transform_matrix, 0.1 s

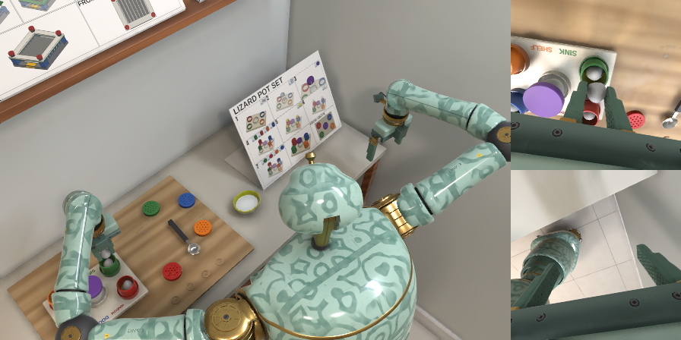R 305 -458 185, -1 1 -100, 0 -100 -1, 110. L 509 374 112, 0 0 -100, 5 -100 0, 26. Base. Camera -231 405 1199, 52 -37 -77, -58 -81 0
right matrix: 1.000 0.000 -0.007 0.305 0.000 -1.000 0.007 -0.458 -0.007 -0.007 -1.000 0.185; gripper: 0.110
left matrix: 0.999 0.052 0.003 0.509 0.052 -0.999 -0.004 0.374 0.003 0.004 -1.000 0.112; gripper: 0.026
base: 0.000 0.000 0.000

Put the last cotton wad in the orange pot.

right matrix: 1.000 0.000 -0.007 0.305 0.000 -1.000 0.006 -0.458 -0.007 -0.006 -1.000 0.185
left matrix: 0.998 0.062 0.004 0.504 0.062 -0.998 0.003 0.428 0.004 -0.002 -1.000 0.122; gripper: 0.023
